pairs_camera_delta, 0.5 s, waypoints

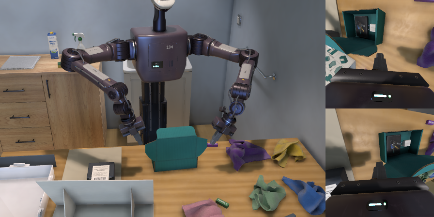R -109 160 1616, 35 79 50, 92 -39 -3, 0. L 242 161 1629, -50 80 34, 85 37 36, 0. Base. Camera 1067, 1 -88 -48

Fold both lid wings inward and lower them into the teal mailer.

R: position x=+0 y=+28 z=-37 rotation rx=+1.7 ry=+4.2 rz=-7.7 grip=+1 | L: position x=+1 y=+1 z=+0 rotation rx=+0.1 ry=-0.2 rz=+0.4 grip=+1 | base forward=+0 left=+0 turn_left=+0.0
